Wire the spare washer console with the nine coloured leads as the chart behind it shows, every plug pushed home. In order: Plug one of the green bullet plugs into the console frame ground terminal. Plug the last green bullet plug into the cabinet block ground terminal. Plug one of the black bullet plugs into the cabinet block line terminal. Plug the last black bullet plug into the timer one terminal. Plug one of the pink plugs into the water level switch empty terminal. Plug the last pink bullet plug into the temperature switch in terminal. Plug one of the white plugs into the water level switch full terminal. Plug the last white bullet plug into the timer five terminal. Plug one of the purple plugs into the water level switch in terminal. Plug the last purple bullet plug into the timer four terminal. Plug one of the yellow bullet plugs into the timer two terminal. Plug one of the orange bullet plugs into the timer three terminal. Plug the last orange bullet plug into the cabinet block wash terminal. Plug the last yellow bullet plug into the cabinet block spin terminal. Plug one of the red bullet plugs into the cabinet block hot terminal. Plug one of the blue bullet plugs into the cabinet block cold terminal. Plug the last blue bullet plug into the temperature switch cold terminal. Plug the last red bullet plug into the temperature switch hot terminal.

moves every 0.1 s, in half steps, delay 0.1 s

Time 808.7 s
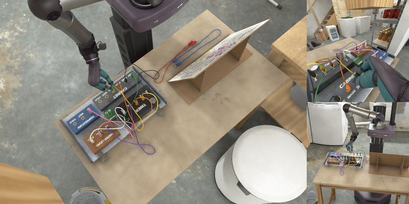C567 R438770384558579478466499406000t517536626i516552626m507545563r490543556l478542551e413649395

hold
R503512500
R503514500
R503516500
hold
R502516501
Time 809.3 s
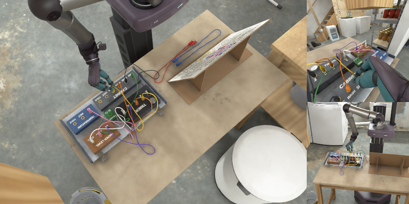C567 R438770384558579478466499406000t517536626i517552626m507545563r490543556l478542551e413649395

hold
hold
R503510502
hold
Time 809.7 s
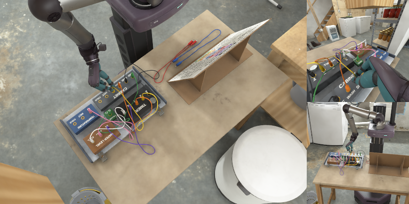C567 R438771384558579478466499406000t518536626i517552626m507545563r490543556l478542551e413650395

hold
R503504500
R503498500
Rt498512496i501493497m500499502r500499502l500499501
Rt498501498i499504500m500499506r500497504l500499503
Rt498494499i498512500m500499510r500498508l501497506
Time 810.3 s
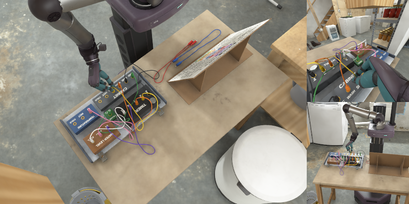C567 R438771384557579479466499406000t517536626i516552626m507545563r490543557l478541551e413649395

Rt498493499i498515500m499499509r500499507l501498507
Rt499492499i499515498
Rt500496499i500506499r500500502
Rt500499500i500501500r500500501
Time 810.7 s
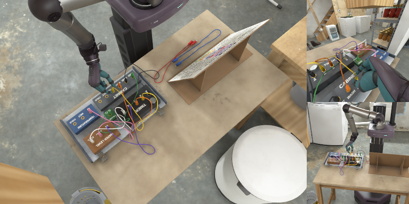C567 R438771384557579479466499406010t515529625i515565625m506543574r490540565l479539559e413649395

Ri500498500
hold
Rt500501500i500498500
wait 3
R496484502e499482509
R489466505
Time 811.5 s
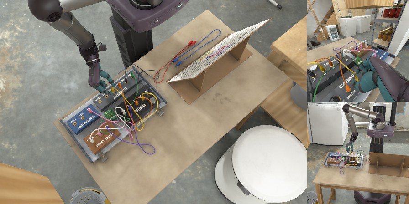C567 R438771384557579479466499406010t515529624i516565625m506543574r490540566l479539559e413649395

R483440507
R481424509502502501500
R488420506508506503500
R499426502513512506500
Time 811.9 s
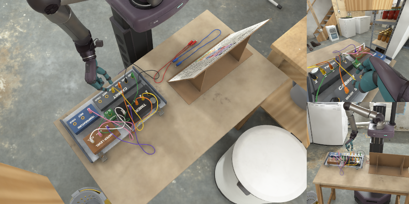C567 R435763385557579479465499406010t515529624i516565625m506543574r490540566l479539559e415641397

R510444497519522511500
R513460495527528514500
R516474494531534515500
R516478494531536515500
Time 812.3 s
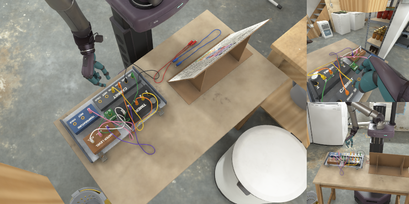C567 R435753384551584481456507411010t515529624i516565625m506543574r490540566l479539559e424626396

R518482495531536512500
R518482495529538511500
R518482495529540508500
R518482495527540507500
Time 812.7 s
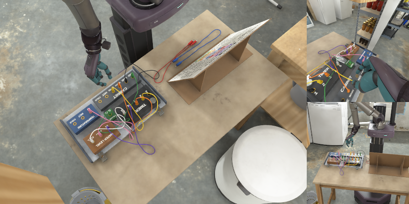C567 R437750384541590487437518424010t515529624i516565625m506543574r490540566l479539559e439615392

R516484494527542507500
R516484494527542504500
R517484493525542503500
R516482494523542502500
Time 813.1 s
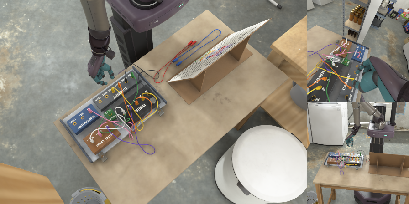C567 R439747383535593492420526445010t515529624i516565625m506543574r490540566l479539559e454607390

R516482494523544502500
R516482494523546499500
R517482493521546498500
R516482494521546498500
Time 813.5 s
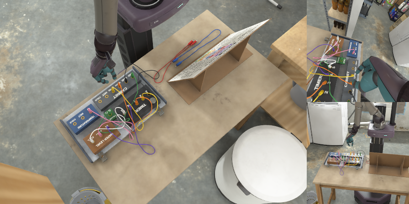C567 R442744382533594496409531471010t515529624i516565625m506543574r490540566l479539559e469602391

R515482493520544497500
R515482493521544495500
R515482493519546494500
R515482493519546494500
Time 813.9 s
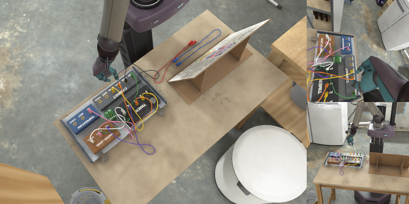C567 R445741381535594499406535500010t515529624i516565625m506543574r490540566l479539559e480600392

R516482494517546493500
R516480494517544493500
R516480494519544491500e512502501
R517480493519544491500e506504499
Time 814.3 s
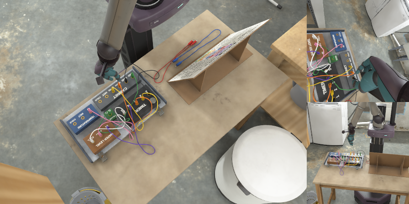C567 R448738379538593498411537529010t515529624i516565625m506543574r490540566l479539559e487600392

R516480494521544491500
R517478493521544491500
R517476493522544489500
R520476492524542487500
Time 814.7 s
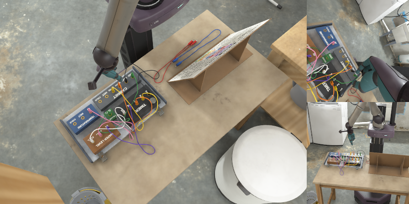C567 R451735378542591499424536554010t515529624i516565625m506543574r490540566l479539559e488601391

R520476492526540487500
R521474491528538488500
R522472489532536489500
R524472490535534488500
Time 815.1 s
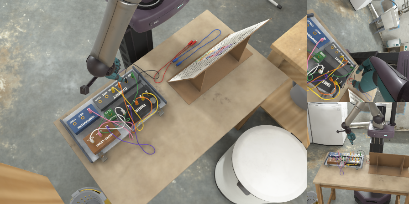C567 R454730377548588501442531576010t515529624i516565625m506543574r490540566l479539559e488603388

R525470488538528488500
R526470487541524490500
R528470485542516493500
R526472487539510493500
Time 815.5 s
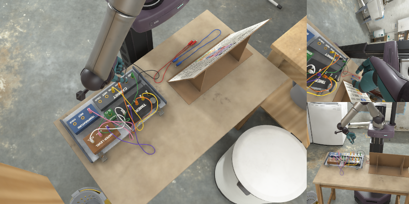C567 R459725375554584510459516590010t515529624i516565625m506543574r490540566l479539559e487608383

R519480491528504495500
hold
hold
hold
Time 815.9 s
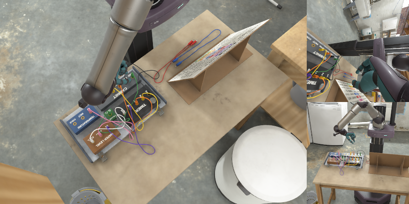C567 R462722373557579523463500593010t515529624i516565625m506543574r490540566l479539559e488614378

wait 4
R498498503
R497498505
hold
hold
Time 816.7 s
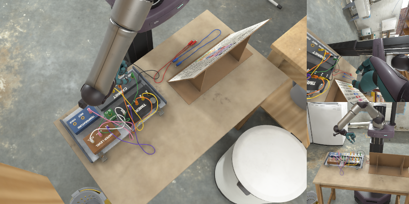C567 R462721373557579523463500593010t515529624i516565625m506543574r490540566l479539559e488614378

hold
R500500503
hold
B497500500
B487500500
B474500500
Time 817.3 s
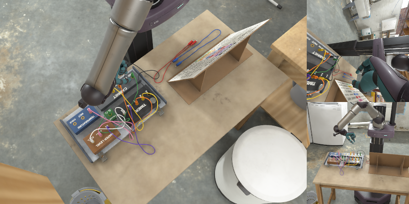C567 R462722374557579523463499593010t515529624i516565625m506543574r490540566l479539559e487614378

B460500500
B450500500
B443500501
B439500501
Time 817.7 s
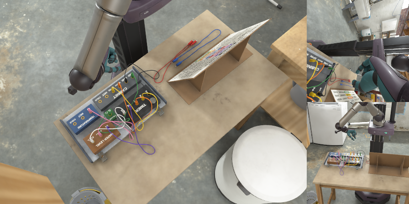C567 R450721388557579523463500593010t515529624i516565625m506543574r490540566l479539559e477613391

B438500500
B440500500
B446500501
B455500501
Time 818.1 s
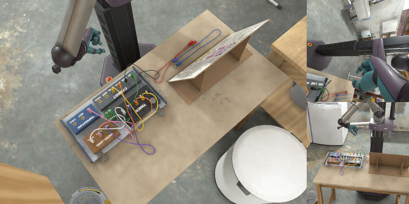C567 R433722409557579523463500593010t515529624i516565625m506543574r490540566l479539559e461614411

B466500500
B479500500
B492500500
hold
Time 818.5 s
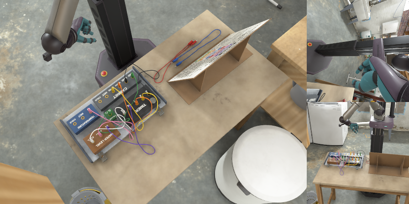C567 R425721419557579523463500593010t515529624i516565625m506543574r490540566l479539559e451614423

hold
hold
hold
R502500504
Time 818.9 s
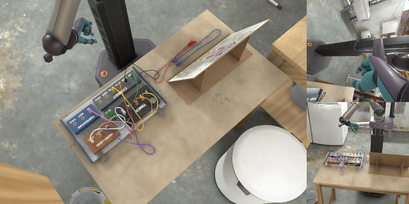C567 R426722418557579523463499593010t515529624i516565625m506543574r490540566l479539559e451614423

R519508504502500501500
R541516504502498504500
R567526506504498505500
R586534507503496507500
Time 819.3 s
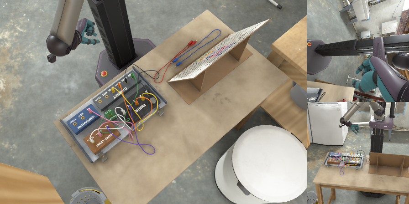C567 R430723419556579524462498593010t515529624i516565625m506543574r490540566l479539559e453614423

R605540508503496507500
R618544513503496507500
R625546517501496506500
R627548521500496503500
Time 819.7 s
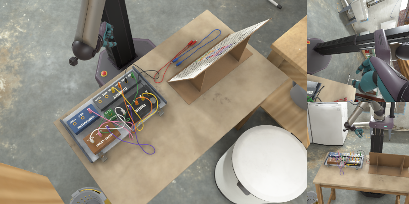C567 R447730420552581527460495592010t515529624i516565625m506543574r490540566l479539559e462616423

R628546524499496502500
R626546526
R628544530497498500500
R626544533
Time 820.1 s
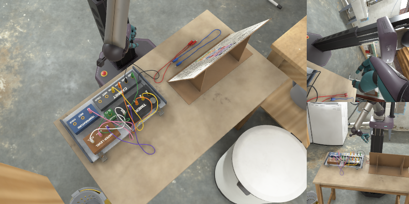C567 R469738423550582528458495591010t515529624i516565625m506543574r490540566l479539559e473619425

R626542537497500498500
R623542540
R623540545498500496500
R621540547498502496500
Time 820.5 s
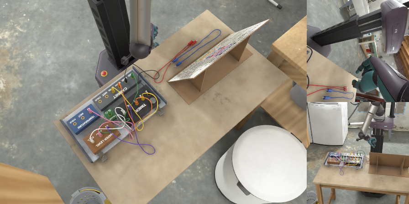C567 R490746430550582527458496590010t515529624i516565625m506543574r490540566l479539559e483623427

R621540551497502493500
R620540553497504493500
R616540558497504493500
R614540561499506494500
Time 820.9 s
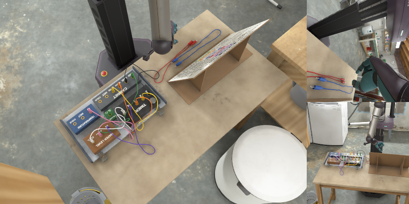C567 R511753438553581526459498591010t515529624i516565625m506543574r490540566l479539559e492627430

R609542560500506493500
R601544559500506493500
R574554545
R547562531
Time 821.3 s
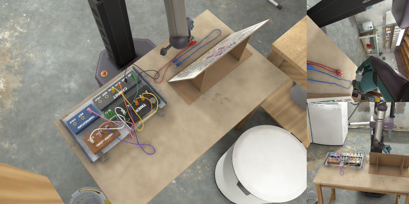C567 R530761448556579524461499592010t515529624i516565625m506543574r490540566l479539559e500633433

R521560515
R507550507
R499530502
hold
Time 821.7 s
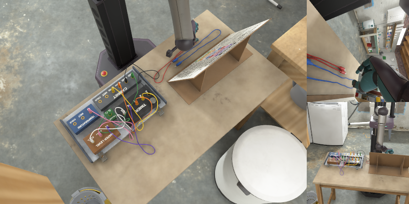C567 R534770450557579524462500592010t515529624i516565625m506543574r490540566l479539559e504642432

hold
R497500500
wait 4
R497498498
hold
hold
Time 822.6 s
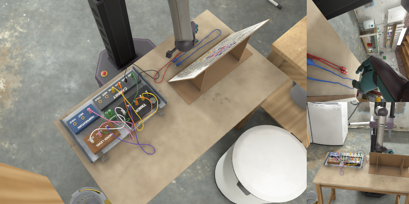C567 R534771450557579524462500592010t515529624i516565625m506543574r490540566l479539559e504644431

hold
R487508508505492493500
R478518514509484487500
R470526518515476482500
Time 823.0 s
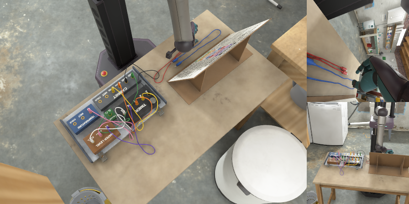C567 R534772451558578526460499592010t515529624i516565625m506543574r490540566l479539559e504644431

R471528516518472478500
R474534516519472479500
R478538514518474481500
R484540508514482488500
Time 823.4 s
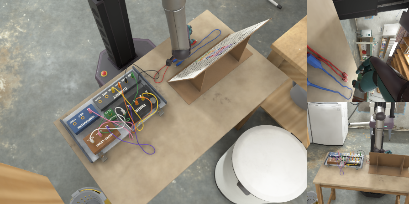C567 R529777454561567542446496584010t515529624i516565625m506543574r490540566l479539559e503653426

R492536504
R496528502
R499518502500498500500
R497510500
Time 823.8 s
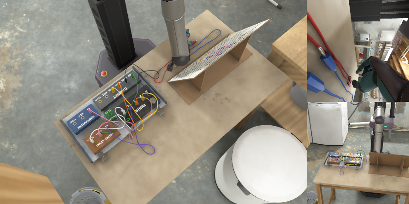C567 R528782455561563549441494580010t515529624i516565625m506543574r490540566l479539559e502663424

R498504499
hold
Rt502499500
hold
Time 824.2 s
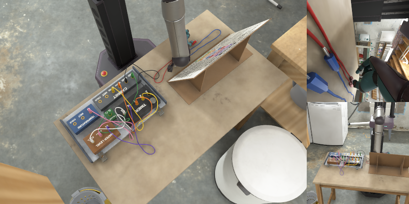C567 R528783455560563549440494580009t513530624i516565625m506543574r490540566l479539559e503664424

Rt503498500
Rt503498501
R497500500502502497500t504498501
R496502499507504490500t504498501
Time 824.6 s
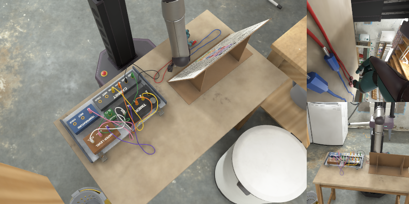C567 R528783455560563549440494580009t513530624i516565625m506543574r490540566l479539559e503664424

R496504499508504489500
R496506499t504498501
R497510500t505498501
R497516500t506497501
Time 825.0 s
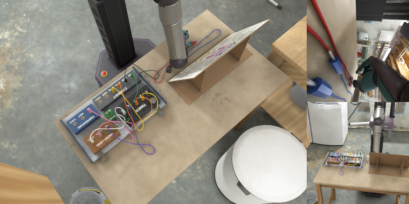C567 R528784455564558551441495581009t513530624i516565625m506543574r490540566l479539559e500667422

R501518498
R501514498
R502510497t501501500
R502512497
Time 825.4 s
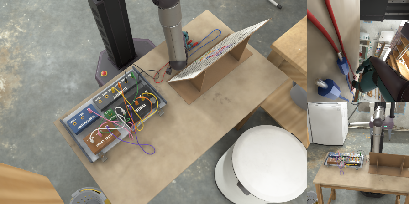C567 R528786454564558550441495581011t515528625i516565625m506543574r490540566l479539559e500669422

R504512498t503500500
Rt505499500
Rt503505500i500495500
Rt503504500
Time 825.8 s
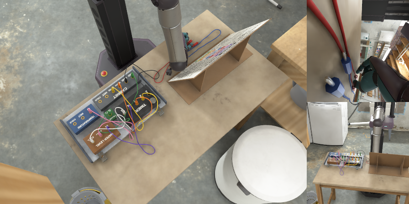C567 R528787454564557551441494581010t512530624i515566625m506543574r490540566l479539559e500670422

Ri501494500
Rt503505500i501492499
Ri501491499
Rt503505500i501491499
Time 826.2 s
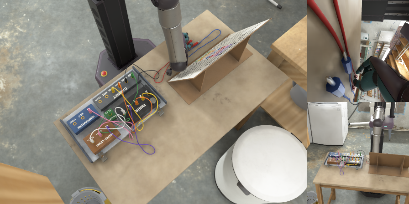C567 R528787454564557551441494581006t512533624i515564626m506543574r490540566l479539559e500671422

Rt503505500i502490499
Rt503505500i502489499
Rt503505500i502488498
Rt502504500
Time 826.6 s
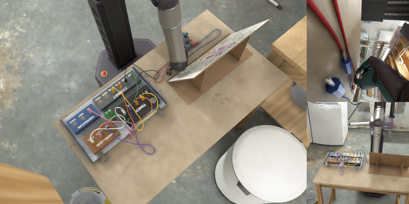C567 R528786454564557551441493581001t513537625i515562628m506543574r490540566l479539559e500671422

Rt503505498i502487496m500500499
Rt503509497i503483495m501500497r500500497l500501498
Rl501500497
Ri503483495m500500497r500500497l501500497
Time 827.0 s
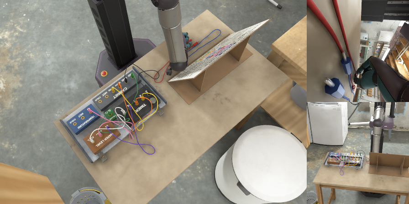C567 R528786454564557552441493581000t513539624i515561627m506543572r490540564l479539558e500671422

Rm500500497r500500497l501501498
Rm500500497l500500498
Rm500500497r500500497l500500498
hold
Rt502510497i503481494m500500497r500500497l500501498
Rt503514495i504476492m500500497l500501498
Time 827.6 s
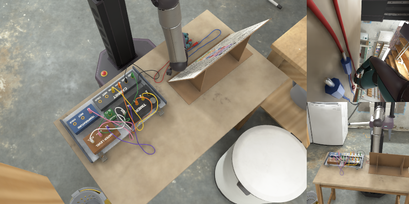C567 R528786454564557552441493581000t513539624i515561627m506543568r491540559l479539554e500671422

R503504500t503515494i504476491m500500497r499501498
R500486500i504475491m500501497l500501499
R498462499t503514495l500501499
R496434499496496499500t503516495r500501499
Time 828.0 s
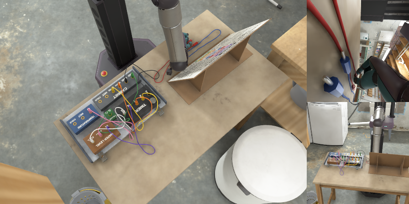C567 R528786454564558551441494581000t513538624i516558627m506544564r490541557l478541552e500670422

R494410501493492500500t502512496i503484495m500501499l500501499
R497390500486482500500t502509498i502489497r500502499
R496376499480474501500t501511497m500500501
R480374493474466499500t501512496i501488496r500501500
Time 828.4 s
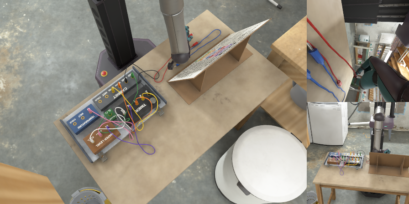C567 R528771454561560551437498577001t514536625i516558627m506545563r490542556l478542551e501655424

R460384487472462498500t502514495i502486495
R437410475473460496500t502515495i502485495
R420438468473458496500t502516495i502483494m500500499
R412464465476458495500t502517494i502481493
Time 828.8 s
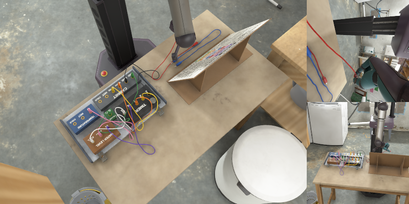C567 R521753451551568553422511561000t514537625i516558627m506545564r490543556l478542551e501632434

R412480465475458494500t503519493i504479492
R414488466476458493500t503518493
R417492468476456493500t503518494r500500499
R420494471476456493500
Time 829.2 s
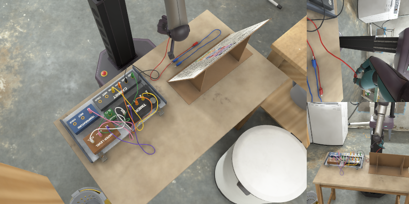C567 R506749445541574554410522539000t514538624i518558627m506545563r490543556l478542551e498622439

R425494471477456491500
R426494472479456492500
R428494474479456492500
R430494475479456492500
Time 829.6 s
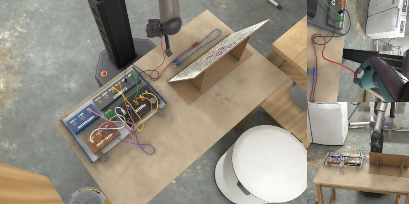C567 R493749440531579553405530511000t513537625i519558627m506545563r490543556l478542551e496616443

R432494474478456489500
R434494475478456489500
R437494475479456488500t505518493
R438494473479456488500
